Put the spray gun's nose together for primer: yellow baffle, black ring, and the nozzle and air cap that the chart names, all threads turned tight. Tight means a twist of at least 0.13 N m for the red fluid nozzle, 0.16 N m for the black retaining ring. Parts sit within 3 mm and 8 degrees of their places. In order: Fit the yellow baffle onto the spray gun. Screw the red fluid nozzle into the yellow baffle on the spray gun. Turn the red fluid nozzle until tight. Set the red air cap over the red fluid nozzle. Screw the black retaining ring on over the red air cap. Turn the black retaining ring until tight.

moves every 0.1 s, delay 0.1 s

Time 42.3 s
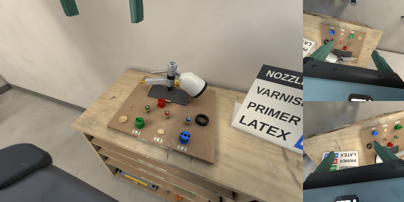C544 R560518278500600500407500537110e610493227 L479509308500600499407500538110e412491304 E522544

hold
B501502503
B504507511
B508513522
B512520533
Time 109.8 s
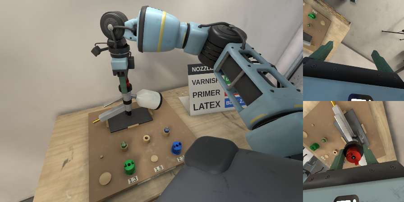C537 R472565357500600500493500600050e547521344 L420511241501600500430500429110e398493177 E454538

hold
R500500500501510500500e500496499
R500500500501519500500
R500500500501522500500
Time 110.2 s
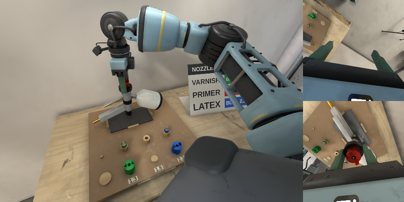C537 R471565357500600500508500600050e547520344 L420511241501600500430500429110e398493177 E454538

R501500500501522500500
R501500500501522500500
R501500500501523500500
R500500500501523500500
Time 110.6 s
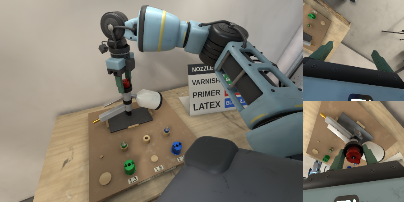C537 R472565357500600500541500591050e547520344 L420512241501600500430500429110e398493177 E454538

R500500500501522500500e501494498
R500500500501522500500
R501500500501523499500
R501500499501523499500
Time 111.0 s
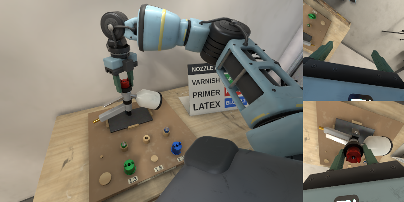C537 R471565357499600500570501572050e548518343 L420511241501600500430500429110e398493177 E454538

R500500499501522499500
R500500499501522499500
R500500499501521499500
R500500499501513499500
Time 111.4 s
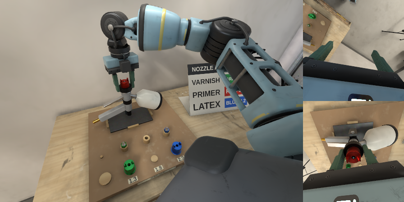C537 R471565357499600500590501544050e548518343 L420511241501600500430500429110e398493177 E454538

hold
hold
R500500499501509499500
R500500499501519499500
